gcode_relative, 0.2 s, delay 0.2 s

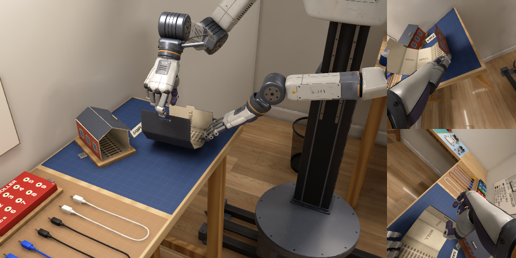R 568 -345 1010, -4 0 -100, 99 12 -4, 24, tips 16 20 106, 17 74 107, 6 44 74, -10 40 63, -22 39 58. L 399 -211 849, 0 5 -100, -22 97 5, 27, tips 56 -104 74, 27 -143 96, 4 -149 107, -18 -145 98, -40 -123 85. Base. Camera 1329 124 1533, -74 -39 -55, -46 89 -1

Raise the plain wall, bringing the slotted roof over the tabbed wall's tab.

T1 G91 G1 X15.5 Y-8.8 Z-0.8 A-1.3 B6.2 C3.7 S24.8
T1 M100 (ring) 0.0 0.0 1.4
T1 M100 (little) 0.3 0.3 1.2
T2 G91 G1 X0.4 Y-0.3 Z0.4 A0.0 B0.0 C0.0 S10.8
